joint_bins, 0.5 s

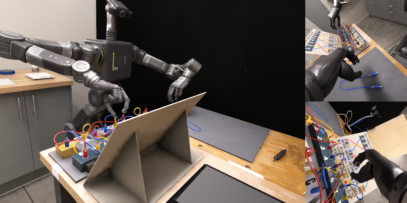R joints 65 107 -78 132 28 -22 36, 403 -419 1020, 52 -25 -82, 80 47 37, 27, tips 15 26 124, 24 68 125, 6 68 126, -10 40 66, -21 39 60. L joints 70 20 -58 79 99 -86 -51, 464 4 982, -7 -4 -100, 27 96 -6, 28, tips 15 -25 125, 24 -68 126, 6 -69 125, -10 -40 67, -21 -39 60. Torso joints 308. Base. Camera 818 -949 1292, -43 84 -32, 87 48 8

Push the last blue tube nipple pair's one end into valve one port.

128 128 128 128 128 128 128 72 128 128 128 128 128 128 128 128 128 128 128 128 128 128 128 128 127 123 95 129 100 51 75 128 128 128 128 128 128 128 128 128 128 128 128 128 128 128 128 128 128 128
